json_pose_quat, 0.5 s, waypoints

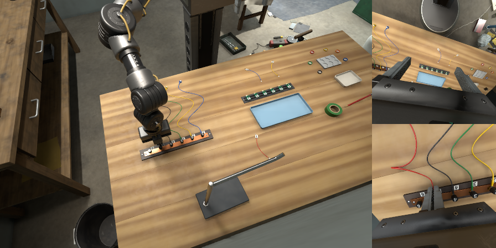R 570 -510 27, -2 0 -100, 8 100 0, 3. L 315 -3 322, 0 0 -100, 0 100 0, 110. Base. Camera 947 -507 771, -48 15 -87, 38 93 -5
{"right": {"position": [0.570, -0.510, 0.027], "rotation": [0.011, -0.038, -0.999, -0.001], "gripper": 0.003}, "left": {"position": [0.315, -0.003, 0.322], "rotation": [0.001, 0.000, 1.000, 0.000], "gripper": 0.110}, "base": [0.000, 0.000, 0.000]}

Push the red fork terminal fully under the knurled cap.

{"right": {"position": [0.571, -0.511, 0.026], "rotation": [0.009, -0.037, -0.999, -0.003], "gripper": 0.000}, "left": {"position": [0.317, -0.004, 0.322], "rotation": [0.000, 0.000, 1.000, 0.000]}}
